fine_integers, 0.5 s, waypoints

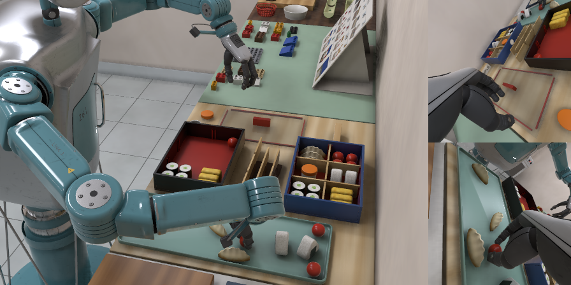R 554 -298 828, 18 11 -98, -51 86 0, 10, tips 15 29 125, 15 64 126, 6 44 70. L 529 259 911, 0 0 -100, -77 64 0, 40, tips 15 -20 124, 21 -74 125, 4 -74 125. Base. Camera 550 -1079 1590, -6 83 -55, 100 6 -1
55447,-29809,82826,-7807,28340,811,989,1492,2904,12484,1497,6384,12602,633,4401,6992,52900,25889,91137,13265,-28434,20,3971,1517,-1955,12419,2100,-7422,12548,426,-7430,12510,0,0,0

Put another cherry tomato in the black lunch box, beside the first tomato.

55245,-28477,87882,-7584,28391,783,0,1527,3510,12356,1523,5806,12467,629,4395,6881,52917,25906,91129,13264,-28433,19,3978,1531,-1850,12427,2096,-7405,12547,422,-7366,12503,4,-8,0
